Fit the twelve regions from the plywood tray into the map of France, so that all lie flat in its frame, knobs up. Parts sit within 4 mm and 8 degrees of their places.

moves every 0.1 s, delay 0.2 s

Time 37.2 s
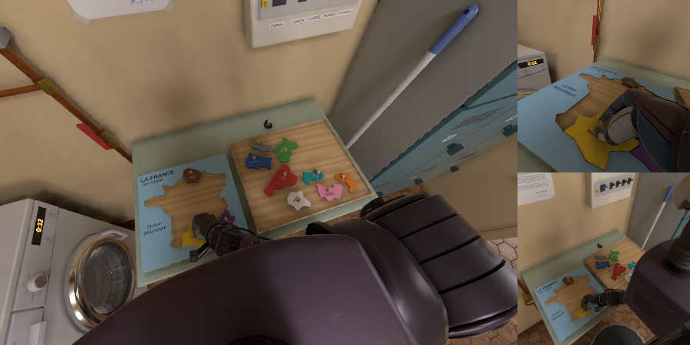C563 R453654279450585482461497592002t513530604i513550605m506538553r491535547l482535543e551621252

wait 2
Rt500505499i501493498r500501500
Rt500502499i500498499
Rt500499500i500501500r500499500
Rt500497500i500503500r500499500
Rt500496500i500503500
hold
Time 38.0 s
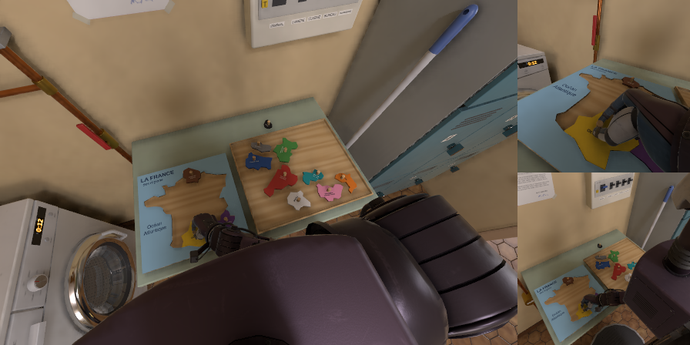C563 R453654278450585482461497592003t513529604i513551605m506538553r491535547l482535543e551621253

Rm500500502r500500501l500500501
Rt500499500i500501500m500498503r500499505l500499503
R499499500t500496500i500503500m499499506r500500504
R499494500m499500503r500500503l501499504
R500487501500501500500m500500502r500500502l500500503
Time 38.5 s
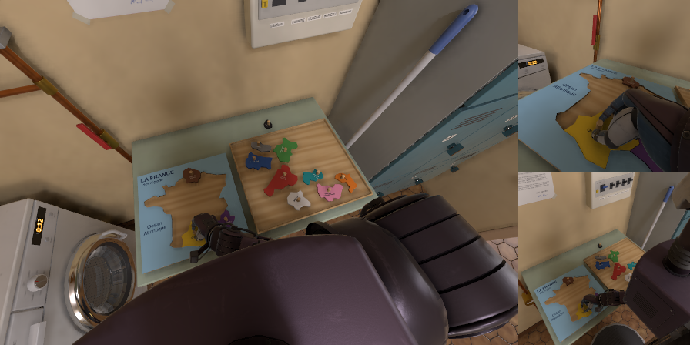C563 R453654278450585482461497592008t513525604i513554605m506537554r492534549l482535544e551621253

R504479505500503500500m500500502
R510474511500506500500r500500502
R523481522499512500500m500500502l500500501e514498500
R536492533499517500500m500500502r500500502
R542498540499520500500r500500502
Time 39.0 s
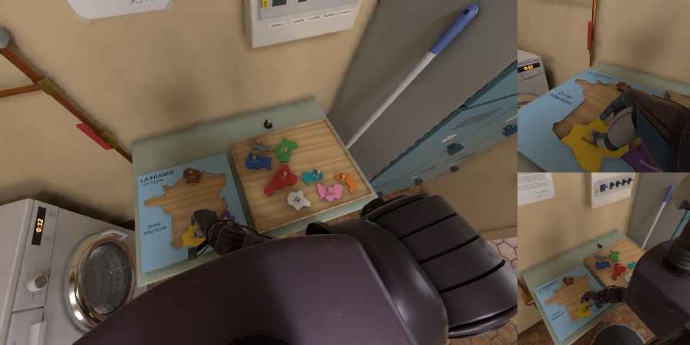C563 R456646281449585484466497594012t513522604i513557605m505537559r492534553l481534548e552621252

R544500542499522500500m500500502
R544501541499522501500e520494497
R544501542499522501500e518494500
R544500542499522500500e513496501
R544501542500523499500e509497501
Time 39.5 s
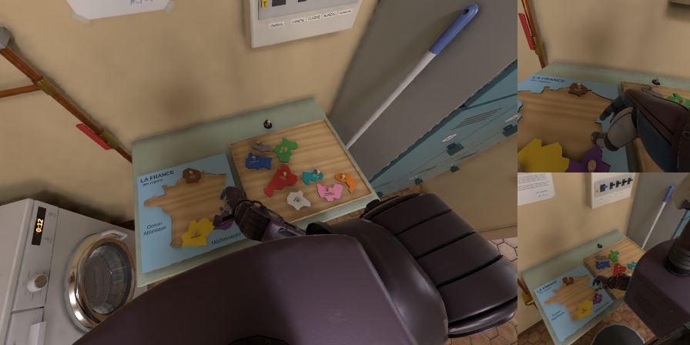C563 R480644303445584503505500600012t513522604i513557605m505536562r492534555l481534549e565617251

R543501542500523499500
R543501542500522500500
R543501542501522500500
R543501542501523499500e499501511
R542500541500522499500
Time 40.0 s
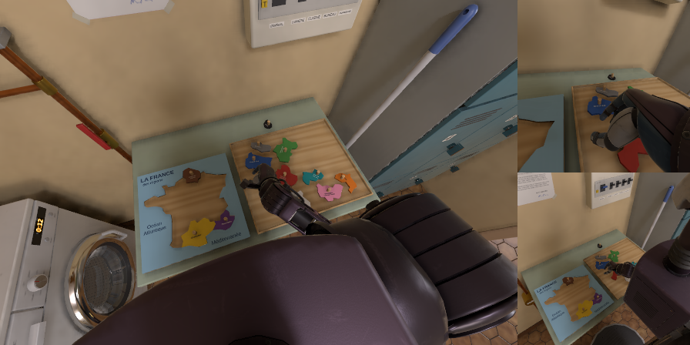C563 R504644326450584523544501590012t513522604i513557605m505536562r492534555l481534549e568616252

R542500541500522499500
R536502536500519499500
R529504529500515500500
R520506521500511500500e496500511
R514507514500508499500e497500508
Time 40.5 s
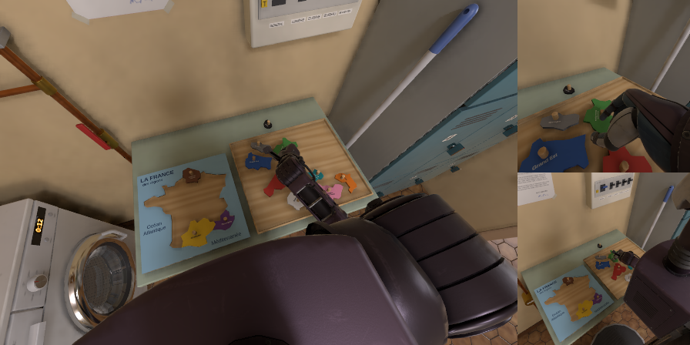C563 R525644346462584539572500569012t513522604i513557605m505536562r492534555l481534549e566617259

R508507508501505499500e497500504
R503507504
R500504501500501500500
R499502500
hold
